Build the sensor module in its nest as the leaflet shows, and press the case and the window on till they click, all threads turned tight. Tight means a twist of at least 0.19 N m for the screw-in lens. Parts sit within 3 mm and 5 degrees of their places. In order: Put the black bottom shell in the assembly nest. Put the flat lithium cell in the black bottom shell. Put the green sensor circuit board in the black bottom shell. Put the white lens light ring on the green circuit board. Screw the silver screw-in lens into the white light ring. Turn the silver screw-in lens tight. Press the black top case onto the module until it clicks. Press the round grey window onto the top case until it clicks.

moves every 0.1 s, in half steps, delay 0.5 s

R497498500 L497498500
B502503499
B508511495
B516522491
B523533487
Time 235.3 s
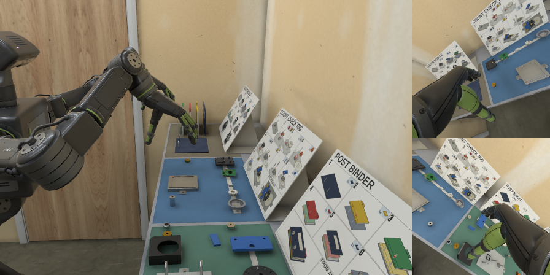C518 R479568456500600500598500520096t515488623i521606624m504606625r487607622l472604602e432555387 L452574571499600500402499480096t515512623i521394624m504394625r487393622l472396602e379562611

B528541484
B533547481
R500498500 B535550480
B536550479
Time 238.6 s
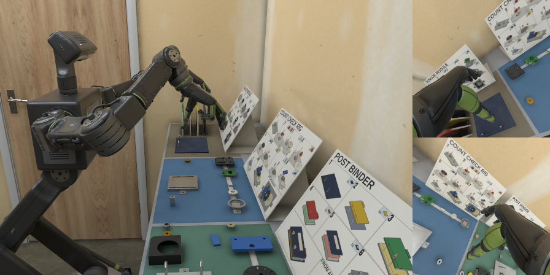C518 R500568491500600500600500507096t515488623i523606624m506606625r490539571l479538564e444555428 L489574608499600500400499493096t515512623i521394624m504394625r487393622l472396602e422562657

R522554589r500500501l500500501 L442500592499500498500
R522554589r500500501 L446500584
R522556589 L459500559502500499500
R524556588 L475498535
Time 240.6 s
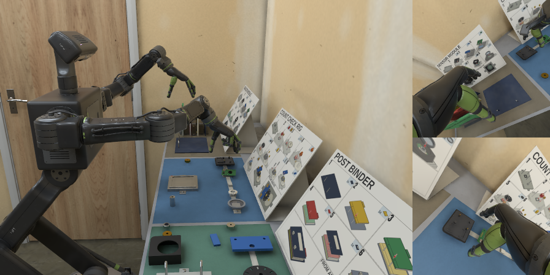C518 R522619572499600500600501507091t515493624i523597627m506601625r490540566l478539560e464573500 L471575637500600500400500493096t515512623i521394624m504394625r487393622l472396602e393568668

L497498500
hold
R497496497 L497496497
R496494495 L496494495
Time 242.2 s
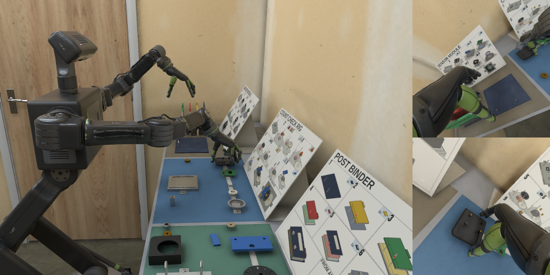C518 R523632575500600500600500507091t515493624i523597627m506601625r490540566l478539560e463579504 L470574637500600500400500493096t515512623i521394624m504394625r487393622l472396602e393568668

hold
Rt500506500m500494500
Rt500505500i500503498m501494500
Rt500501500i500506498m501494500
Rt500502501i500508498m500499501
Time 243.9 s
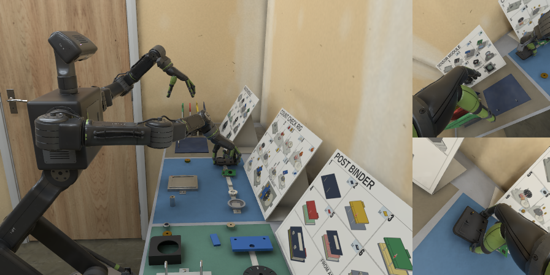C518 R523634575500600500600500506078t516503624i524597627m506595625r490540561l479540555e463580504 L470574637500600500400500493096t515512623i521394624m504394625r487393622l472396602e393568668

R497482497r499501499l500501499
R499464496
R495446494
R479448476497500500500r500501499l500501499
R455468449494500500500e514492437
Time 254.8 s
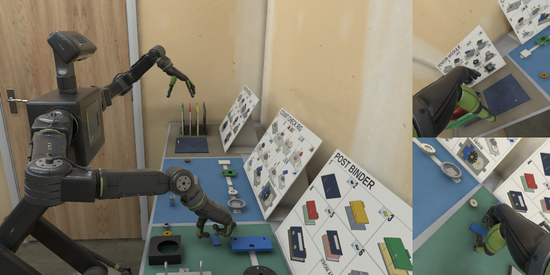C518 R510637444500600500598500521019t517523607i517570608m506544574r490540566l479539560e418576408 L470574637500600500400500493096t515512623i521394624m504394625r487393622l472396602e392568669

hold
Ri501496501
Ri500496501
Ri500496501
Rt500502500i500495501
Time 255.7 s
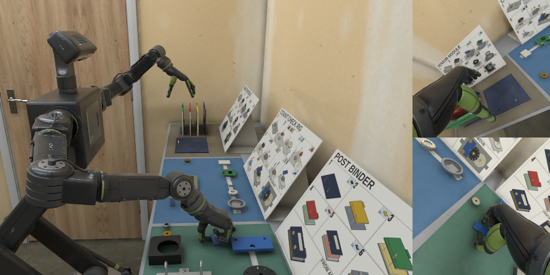C518 R511640444501600500598500521012t517528606i518566607m506544574r490540566l479539560e418577408 L470574637500600500400500493096t515512623i521394624m504394625r487393622l472396602e392568669

Rt501504498i501495498m500500497r500500497l501500497
Rt501505498i501495498r500500497
Rt500505498i501494498m500500497r500500497l501501497
Rm500500497r500500497
Rm500500497r500500497l500500498
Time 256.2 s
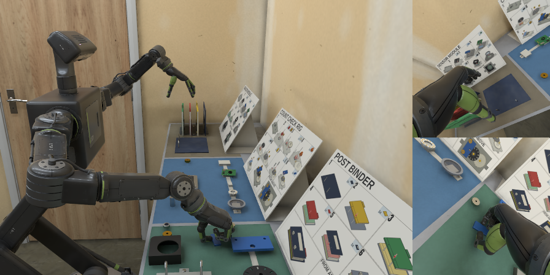C518 R511640444501600500598499521008t517530607i518562608m506544574r490540566l479539560e418577408 L470574637500600500400500493096t515512623i521394624m504394625r487393622l472396602e392568669

Rm500500497r500500497l500500498
hold
Ri501493498m500500497r500501497l500501498
hold
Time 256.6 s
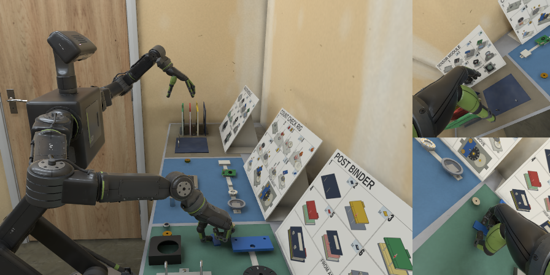C518 R511640444501600500598499521007t518531606i518562607m506544571r490540563l479539556e418577408 L470574637500600500400500493096t515512623i521394624m504394625r487393622l472396602e392568669

R496502498m500500497l500501498
R496492498
R496478498m500501498r500501499l500501499
R498454501
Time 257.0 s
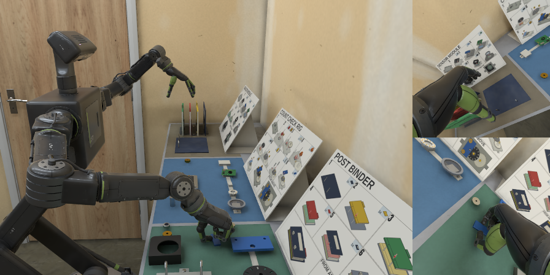C518 R511640444501600500598499521007t518531606i518562607m506544567r490540559l479540554e418577408 L470574637500600500400500493096t515512623i521394624m504394625r487393622l472396602e392568669

R498436504
R492428518r499501499
R482434540500502503500
R471458567498504504500
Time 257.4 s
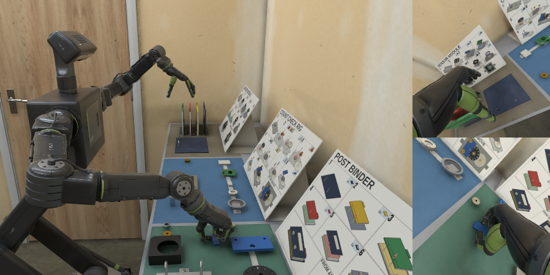C518 R510639443500600500598500521007t518531606i518562608m506544564r490541557l478541552e418577408 L470574637500600500400500493096t515512623i521394624m504394625r487393622l472396602e392568669

R464484590497504505500
R461496598497504505500e533494514
R461496598497504505500e541492520
R461498598497504505500
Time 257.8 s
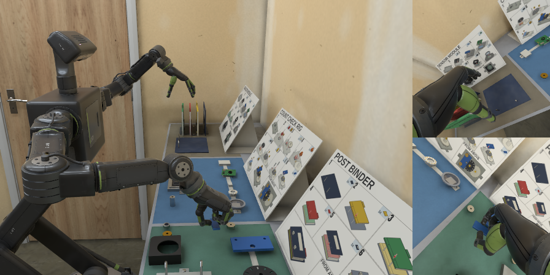C518 R509626446500600500598500521007t518531606i518562608m506545563r490542556l478542551e417575407 L470574637500600500400500493096t515512623i521394624m504394625r487393622l472396602e392568669

R459498599497504505500
R458498598497506505500
R459498596497506505500
R461498598497504505500
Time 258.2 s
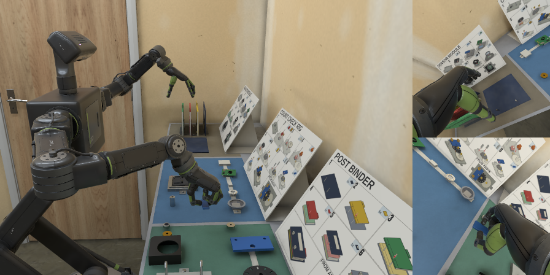C518 R501623465496600498598504518007t518531606i518562608m506545563r490542556l478542551e422574409 L470574637500600500400500493096t515512623i521394624m504394625r487393622l472396602e392568669

R461498598498504507500
R459498596498504507500e571492573
R459498596497504505500e568490584
R458498598497504505500e563490591
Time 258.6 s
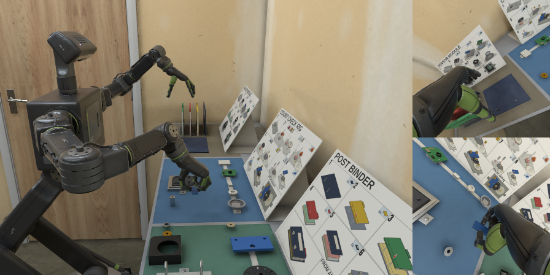C518 R493623486492600495599508514007t518531606i518562608m506545563r490542556l478542551e433573416 L470574637500600500400500493096t515512623i521394624m504394625r487393622l472396602e392568669

R459500594497506505500e557498596
R466508577498504504500e541504584
R473520558500502503500
R484530530500502503500
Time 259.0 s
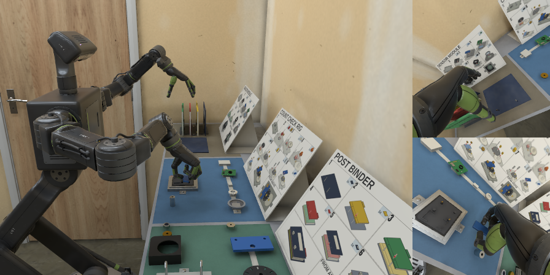C518 R484623508488599493599513510007t518531606i518562608m506545563r490542556l478542551e448573430 L470574637500600500400500493096t515512623i521394624m504394625r487393622l472396602e392568669

R494534511
R498522501
hold
hold
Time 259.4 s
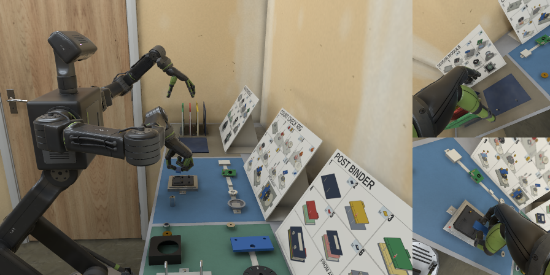C518 R476624527484598492598517507007t518531606i518562608m506545563r490542556l478542551e460572450 L470575637500600500400500493096t515512623i521394624m504394625r487393622l472396602e392568669

hold
hold
hold
R499498496
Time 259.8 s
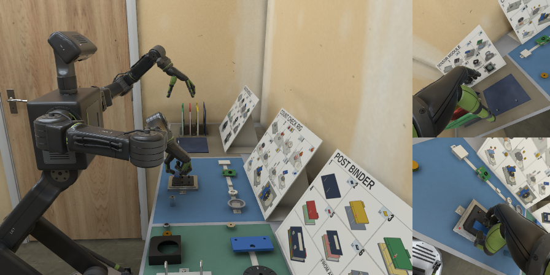C518 R475630530483598492598518506007t518531606i518562608m506545563r490542556l478542551e462575455 L470574637500600500400500493096t515512623i521394624m504394625r487393622l472396602e392568669

R498498494
hold
hold
R499498498
R499500498
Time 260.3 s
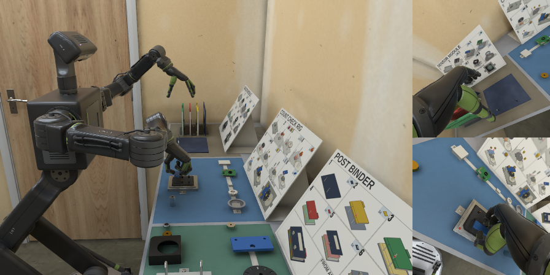C518 R475630530483598492598518506007t518531606i518562608m506545563r490542556l478542551e462575455 L470574637500600500400500493096t515512623i521394624m504394625r487393622l472396602e392568669

R499510498503500497500
R499518498503498495500
R499514498
Rt499504498i501493496r500501500
hold
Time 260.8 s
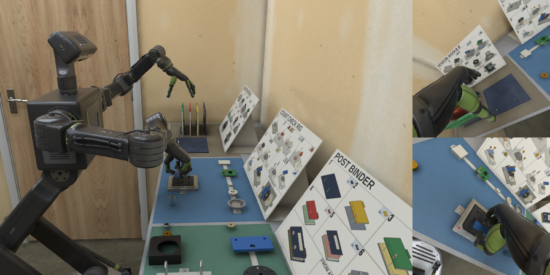C518 R475630529483598492598518506007t518531606i518562608m506545563r490542556l478542551e462575454 L470574637500600500400500493096t515512623i521394624m504394625r487393622l472396602e392568669

hold
R499502498
R499508498
R501506502
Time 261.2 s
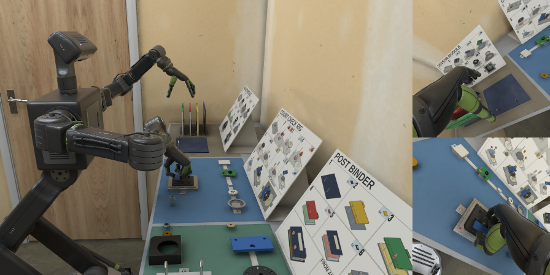C518 R475633529485599493599515507007t518531606i518562608m506545563r490542556l478542551e462577454 L470574637500600500400500493096t515512623i521394624m504394625r487393622l472396602e392568669

R503502503502500499500
R500500503503500492500
R497500500507500486500
R497500500508500482500
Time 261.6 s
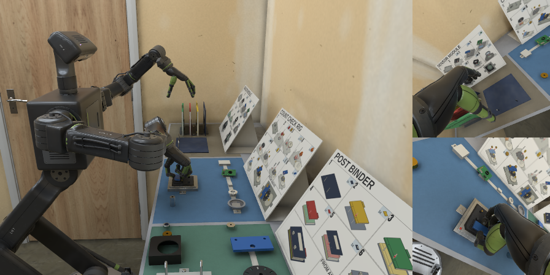C518 R475634530485599493599515507007t517531606i518562608m506545563r490543556l478542551e462577454 L470574637500600500400500493096t515512623i521394624m504394625r487393622l472396602e392568669

R496502498508500482500
R496500498506500489500
R497500500
hold
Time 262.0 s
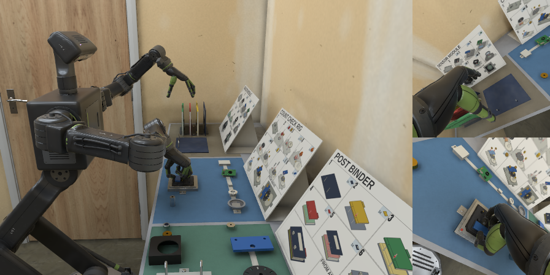C518 R476635530489599495599511507008t517531607i518562607m506545563r490543556l478542551e462578454 L470574637500600500400500493096t515512623i521394624m504394625r487393622l472396602e392568669

hold
Rt501503498i501495497
Rt500501499i500498499
Rt500499500i500501500
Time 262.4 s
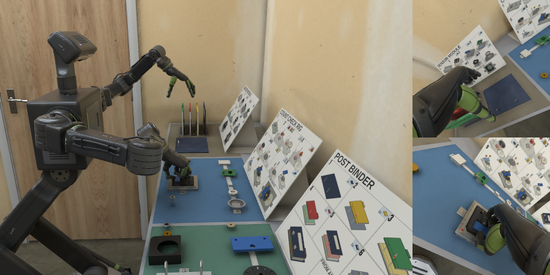C518 R476635530499600500600501508007t517531607i518562607m506545563r490543556l478542551e461580452 L470574637500600500400500493096t515512623i521394624m504394625r487393622l472396602e392568669

Rt500496500i500503500
Rt500495501i500504500
Rt500496500
Rt500499500i499503500m500499505r500500503l500500502
Rm500498507r500500504l500499503
Rm500498507r500499504
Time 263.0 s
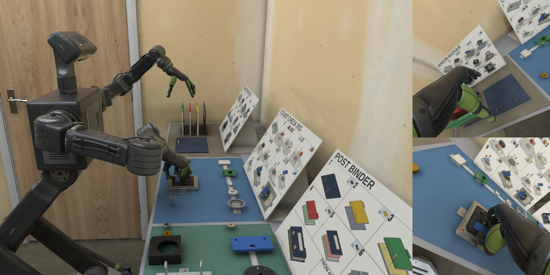C518 R476635531499600500600501508009t516530607i518563608m506545563r490543556l478542551e461580452 L470574637500600500400500493096t515512623i521394624m504394625r487393622l472396602e392568669

Rm500500506r500497505l501498505
hold
Rr500498503l501499504
R497496497r500500502
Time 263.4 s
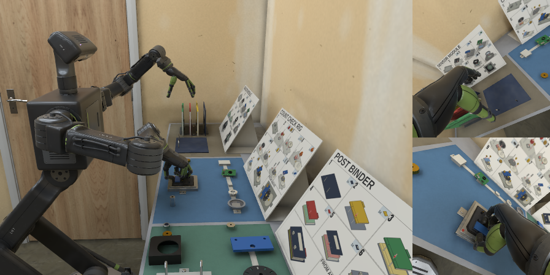C518 R476635531499600500600501508015t517526607i517567607m506544566r490543558l478542552e461580452 L470574637500600500400500493096t515512623i521394624m504394625r487393622l472396602e392568669

R497486497m500500501
R499474498r500501501
R499462498r500500501
R499454498500500497500
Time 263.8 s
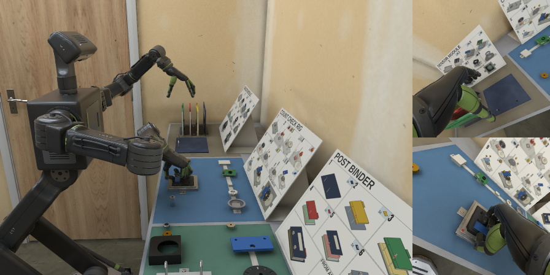C518 R476635531499600500600501508014t517526607i517568608m506543573r490540563l478539558e461580452 L470574637500600500400500493096t515512623i521394624m504394625r487393622l472396602e392568669

R499454498
R499462498
R499476498
hold
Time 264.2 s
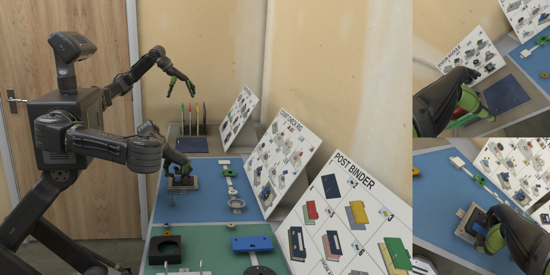C518 R476632531499600500600501508014t517526607i517568608m506543574r490540565l479539559e461578452 L470574637500600500400500493096t515512623i521394624m504394625r487393622l472396602e392568669

hold
hold
R497522497500502500500t500495500i499505500
R496544495
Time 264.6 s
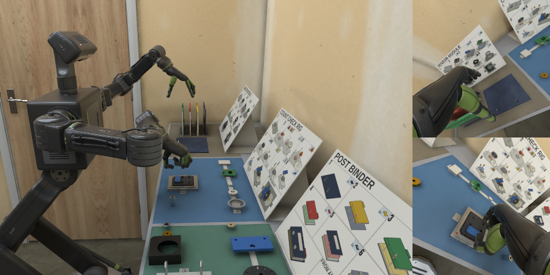C518 R476623531500600500600500508014t517526607i517568608m506543574r490540566l479539559e461573452 L470574637500600500400500493096t515512623i521394624m504394625r487393622l472396602e392568669

R496544495
R499534496i500501500
R499528496
R497522497
R497512497
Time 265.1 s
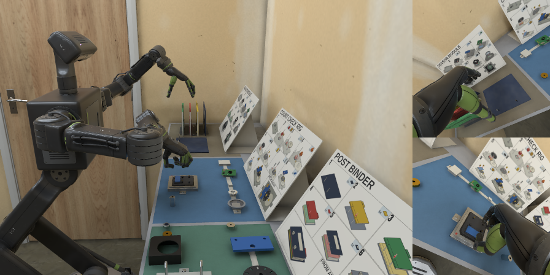C518 R476624531500600500600500507016t517525607i517569608m506543574r490540566l479539559e461574452 L470574637500600500400500493096t515512623i521394624m504394625r487393622l472396602e392568669

Rt501505500i501495500
R499498498
Ri500495500
Ri500495500
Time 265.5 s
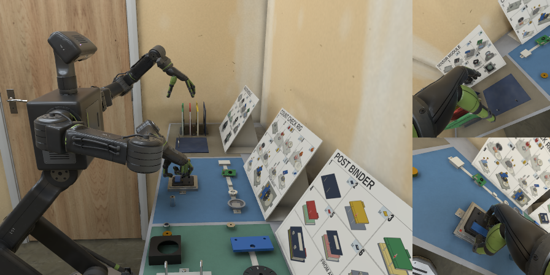C518 R476633530500600500600501507022t517522607i517573608m506543574r490540566l479539559e461579452 L470574637500600500400500493096t515512623i521394624m504394625r487393622l472396602e392568669

Ri501495500
Rt500502500
Rt500503500i500498500
Rt500501500
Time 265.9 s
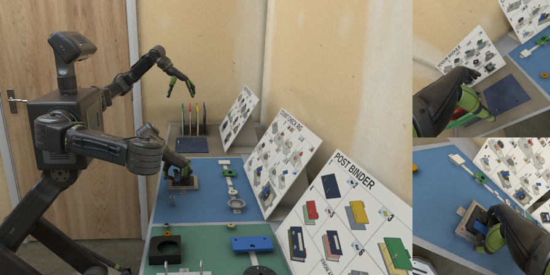C518 R476635530500600500600500507016t517525607i517569608m506543574r490540566l479539559e461580452 L470574637500600500400500493096t515512623i521394624m504394625r487393622l472396602e392568669

Rt500501499i500497499m500500499r500500499l500500499
Rt500502500i499500500m500500501r500500501l500500501
Rt500502499i500498499m500500499r500500499l501500500
Ri500501500m500500501r500500501l500500501
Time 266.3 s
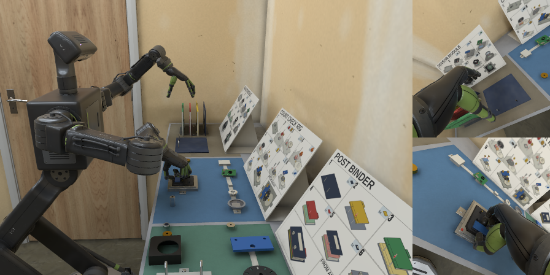C518 R476635530500600500600500507011t518527607i518564608m506543574r490540566l479539559e461580452 L470574637500600500400500493096t515512623i521394624m504394625r487393622l472396602e392568669

Rt500501500
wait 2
R497498497
R499498496t500501500
R499498498
R497498503
R498498501
Rt499494501i499505500
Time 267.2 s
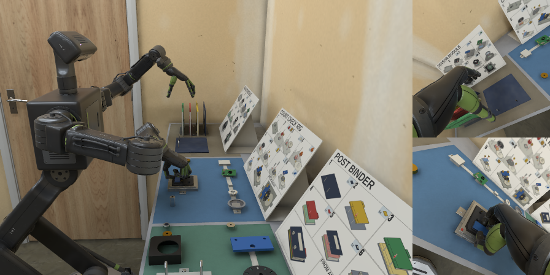C518 R476635530500600500600500507008t518531606i518563608m506543574r490540566l478539560e461580452 L470574637500600500400500493096t515512623i521394624m504394625r487393622l472396602e392568669

R499500496t500493501i499506500
Rt499494500
R497498497t500498499i500501500
Rt500500499
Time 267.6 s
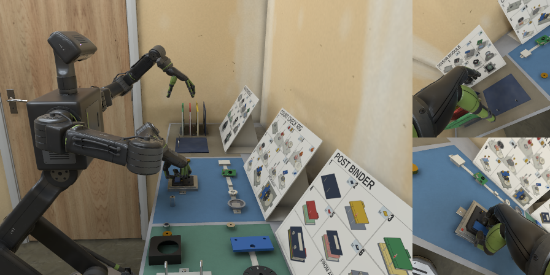C518 R475635530500600500600500507007t517531606i518563608m506543574r490540566l478539560e461580452 L470574637500600500400500493096t515512623i521394624m504394625r487393622l472396602e392568669

hold
R499496498
R499486498
R499476498
